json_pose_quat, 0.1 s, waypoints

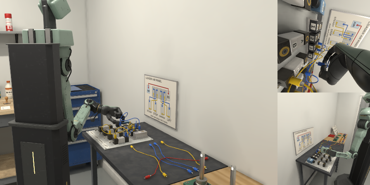R 465 -218 109, -52 -75 -41, 80 -60 7, 0, tips 23 42 129, 26 68 131, 8 54 76, -14 52 67. Base. Camera -1187 -768 651, 95 24 -19, 25 -97 0
{"arm": {"position": [0.465, -0.218, 0.109], "rotation": [0.270, 0.759, 0.357, -0.473], "gripper": 0.000, "thumb": [0.023, 0.042, 0.129], "index": [0.026, 0.068, 0.131], "middle": [0.008, 0.054, 0.076], "ring": [-0.014, 0.052, 0.067]}, "base": [0.000, 0.000, 0.000]}

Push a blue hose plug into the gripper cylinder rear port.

{"arm": {"position": [0.466, -0.217, 0.087], "rotation": [0.267, 0.759, 0.359, -0.473], "gripper": 0.001, "thumb": [0.024, 0.057, 0.121], "index": [0.027, 0.053, 0.123]}, "base": [0.000, 0.000, 0.001]}
